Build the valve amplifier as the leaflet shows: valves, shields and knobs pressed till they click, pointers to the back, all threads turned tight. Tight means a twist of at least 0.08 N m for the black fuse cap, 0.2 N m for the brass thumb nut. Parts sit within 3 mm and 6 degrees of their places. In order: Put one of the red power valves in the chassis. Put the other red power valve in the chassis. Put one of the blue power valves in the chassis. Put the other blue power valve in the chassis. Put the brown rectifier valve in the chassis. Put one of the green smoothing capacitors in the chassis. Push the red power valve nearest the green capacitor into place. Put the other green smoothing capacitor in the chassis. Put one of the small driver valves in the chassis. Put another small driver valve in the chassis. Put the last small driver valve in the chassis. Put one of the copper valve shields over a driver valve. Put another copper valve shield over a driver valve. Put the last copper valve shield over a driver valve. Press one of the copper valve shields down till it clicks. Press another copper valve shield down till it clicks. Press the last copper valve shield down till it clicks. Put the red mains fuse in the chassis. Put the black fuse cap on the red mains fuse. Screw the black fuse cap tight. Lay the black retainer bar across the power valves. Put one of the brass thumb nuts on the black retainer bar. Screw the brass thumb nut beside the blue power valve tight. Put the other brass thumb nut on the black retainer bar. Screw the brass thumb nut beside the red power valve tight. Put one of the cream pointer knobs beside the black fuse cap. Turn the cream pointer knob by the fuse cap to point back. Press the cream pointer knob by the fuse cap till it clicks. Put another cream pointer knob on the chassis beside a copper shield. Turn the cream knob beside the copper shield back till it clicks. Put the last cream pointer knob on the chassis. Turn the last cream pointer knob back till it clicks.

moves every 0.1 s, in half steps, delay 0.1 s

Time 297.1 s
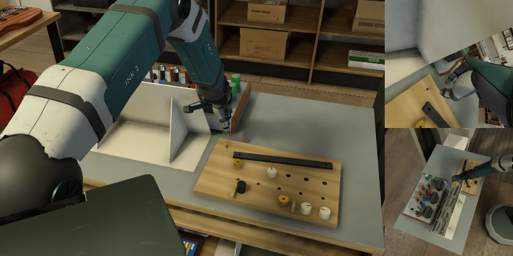C535 R525658482525597498513499599007t515531624i515562625m506544574e488540402

R500556500
R502570501
R502564501
R500544500
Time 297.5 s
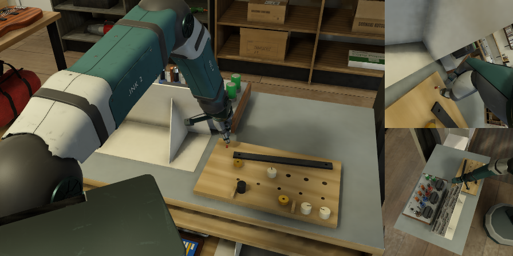C535 R526670482525597498513499599007t515531624i515562625m506544574e489548404

R498522499
R498508499
R500502500
hold
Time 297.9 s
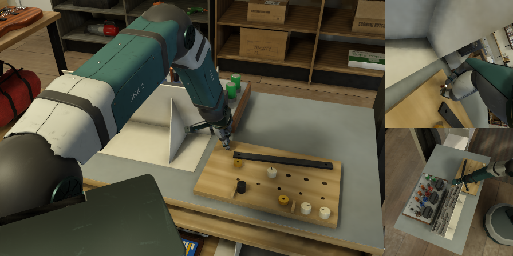C535 R526675482525597498513499599007t515531624i515562625m506544574e489554405

Rt500505500i500496500
hold
Rt500505500i501495500
Rt500504500i501495500
Rt500504500i501495500
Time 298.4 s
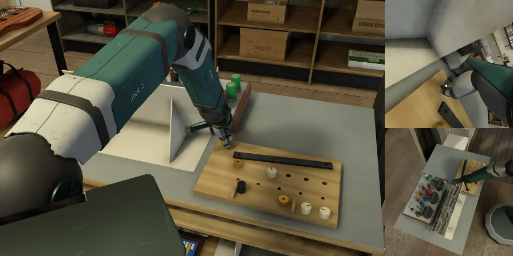C535 R526675482525597498513499599000t515536624i516558625m506544574e489554405

Rt500504500i500495500
Rt500502499i500497499
Rt501505498i501495498m500500497
hold
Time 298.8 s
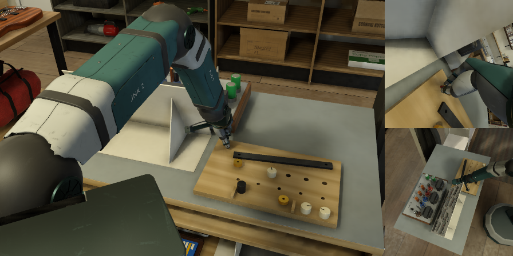C535 R526675482525597498513499599000t515537625i516555626m506544574e489554405

Rt501507498i501493498m500500497
Rm500500497
Rm500500497
hold
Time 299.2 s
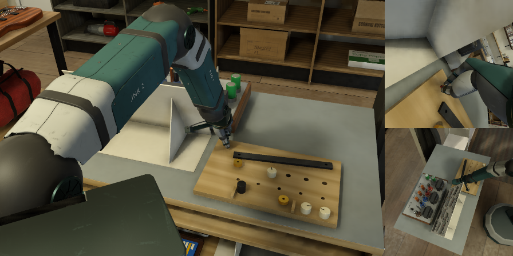C535 R526675482525597498513499599000t515538624i516555626m506544570e489554405

R500494500m500500497
R500482500
R501466498
R501450498
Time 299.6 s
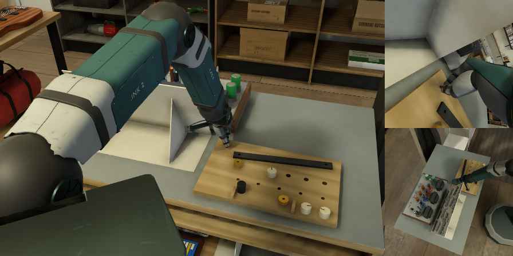C535 R526673482525597498513499599000t515538624i516555626m506544567e489552405

R505432494
R512416484500504500500
R515402483
R513394491
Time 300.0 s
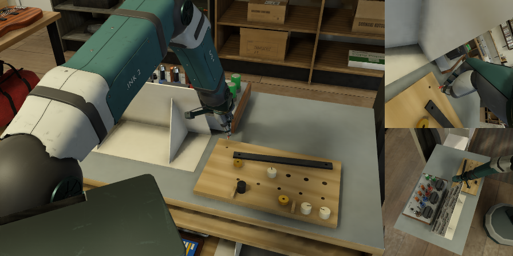C535 R527660480525597498514498599000t515538624i516555626m506544566e489540402

R508394502
R506398507
R506412507
R504436506
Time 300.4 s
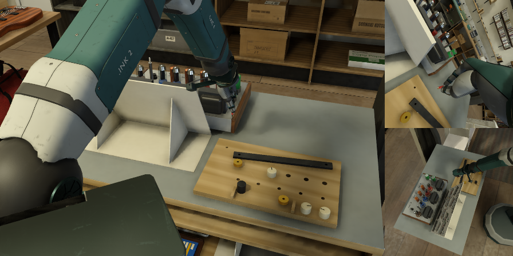C535 R529637480525597498515498599000t515538624i516555626m506544566e487525395

R501462503
R501482503
hold
hold
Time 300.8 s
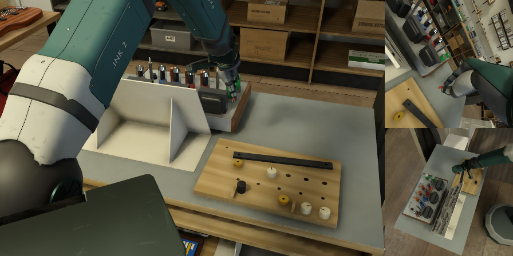C535 R529628481525597498515499599000t515538624i516555626m506544566e485519392

R500500500
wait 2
B503500503
B514500512
B529501526
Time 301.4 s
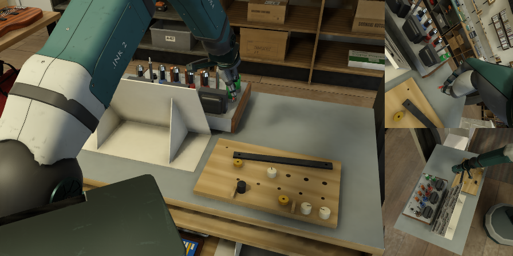C535 R529627481525597498514499599000t515538624i516555626m506544566e485519393

R495502506 B543501537
R495502506 B553502545
B558502551
B558503553
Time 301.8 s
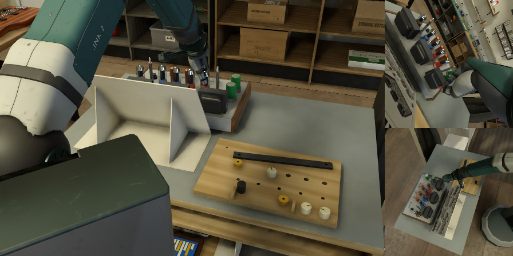C535 R504627503525597500504499600000t515538624i516555626m506544566e470519410

R498500499 B555502549
B547502542
B535501531
R504498495t500506499 B520501518
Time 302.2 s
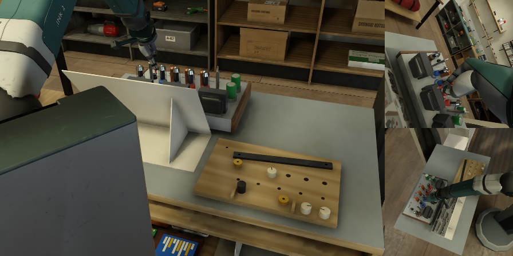C535 R466628529525597504490499599000t515538624i516555626m506544566e446519432

R507496494 B507500503
B502500491
B502500480
B505500469
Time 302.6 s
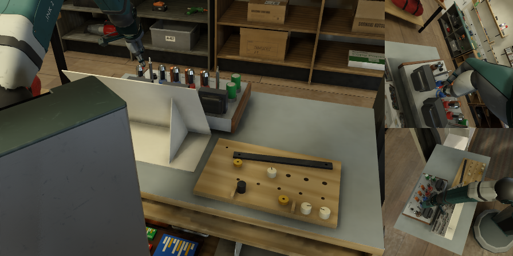C535 R459627533525597504487499599000t515538625i516555626m506544566e442519436

R499502502 B507500458
R504500500 B509500448
B510500439
B511499431
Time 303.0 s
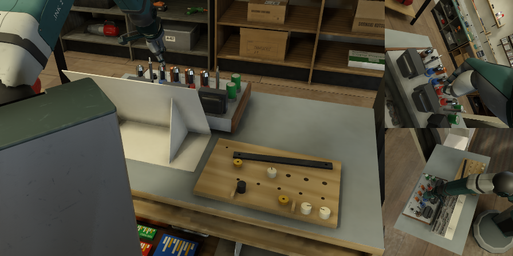C535 R480627532525597501499499600000t515538625i516555626m506544566e450519438

R500500500 B512499425
B513499422
B513499421
R502500501500502500500 B513499419
